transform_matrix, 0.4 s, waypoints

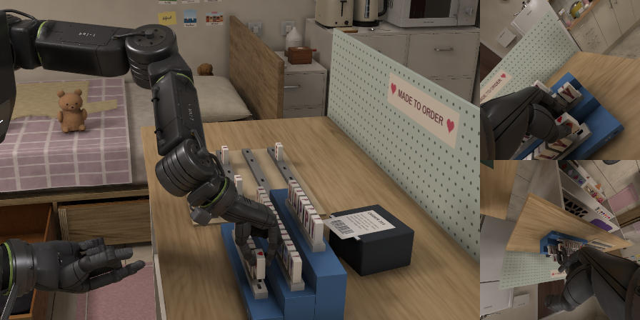R 453 -297 225, 94 22 25, 2 71 -71, 29, tips 12 11 104, 12 68 105, 5 37 62, -9 34 56, -18 33 50. L 598 -56 93, 12 3 -99, -95 -28 -13, 9, tips 13 -26 105, 20 -47 106, 5 -48 105, -8 -35 47, -18 -35 43. Base. Camera 650 -930 627, -9 92 -38, 99 10 1
right matrix: 0.337 0.022 0.941 0.453 -0.673 0.705 0.225 -0.297 -0.659 -0.709 0.252 0.225; gripper: 0.029; thumb: 0.012 0.011 0.104; index: 0.012 0.068 0.105; middle: 0.005 0.037 0.062; ring: -0.009 0.034 0.056; little: -0.018 0.033 0.050
left matrix: 0.284 -0.951 0.122 0.598 -0.959 -0.282 0.034 -0.056 0.002 -0.127 -0.992 0.093; gripper: 0.009; thumb: 0.013 -0.026 0.105; index: 0.020 -0.047 0.106; middle: 0.005 -0.048 0.105; ring: -0.008 -0.035 0.047; little: -0.018 -0.035 0.043
base: 0.000 0.000 0.000

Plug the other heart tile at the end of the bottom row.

right matrix: 0.337 0.022 0.941 0.454 -0.673 0.705 0.225 -0.297 -0.659 -0.709 0.252 0.225; index: 0.013 0.068 0.105; ring: -0.009 0.034 0.055
left matrix: 0.321 -0.939 0.123 0.599 -0.946 -0.323 0.010 -0.057 0.030 -0.120 -0.992 0.082; gripper: 0.000; thumb: 0.015 -0.040 0.101; index: 0.018 -0.039 0.103; middle: 0.005 -0.043 0.103
